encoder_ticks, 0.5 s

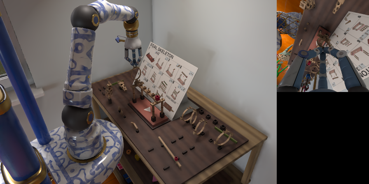R joints -34 23 -9 86 4 71 32, 489 222 293, 0 0 -100, 99 -12 0, 3, tips 0 -9 147, 8 5 147, -8 5 147. Torso joints 509. Base. Camera -122 -633 833, 48 66 -57, 78 -62 -6
1662,2311,1947,3025,2089,2859,2409,3,0,-9,147,8,5,147,-8,5,147,509,0,0,2048

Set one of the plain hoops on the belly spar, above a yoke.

1662,2318,1948,3040,2090,2838,2409,2,0,-9,147,8,5,147,-8,5,147,509,0,0,2048
